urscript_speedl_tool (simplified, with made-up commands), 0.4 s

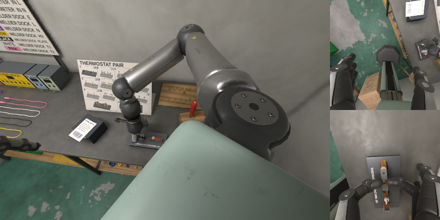R -135 621 319, -2 100 1, 12 -1 99, 7, tips 0 -14 129, 23 78 145, 0 11 130, -23 78 145. L -334 274 55, 0 100 0, 62 0 79, 126, tips 0 76 145, 23 -74 147, 0 -74 147, -23 -74 147. Base. Head -52 52. Camera 676, 0 79 61, 100 0 0

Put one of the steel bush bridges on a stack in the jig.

right: speedl(in_tool([0.002, -0.003, 0.017, 0.00, 0.00, 0.00]), a=5)
right: rq_move(255)
right: set_thumb([0.000, 0.000, 0.000])
right: set_index([0.000, 0.000, 0.000])
right: set_middle([0.000, 0.000, 0.000])
right: set_ring([0.000, 0.000, 0.000])
left: speedl(in_tool([0.000, 0.000, 0.000, 0.00, 0.00, 0.00]), a=5)
left: rq_move(0)
left: set_thumb([0.000, 0.000, 0.000])
left: set_index([0.000, 0.000, 0.000])
left: set_middle([0.000, 0.000, 0.000])
left: set_ring([0.000, 0.000, 0.000])
set_base([0.000, 0.000, 0.000])
set_head([0.00, 0.00])
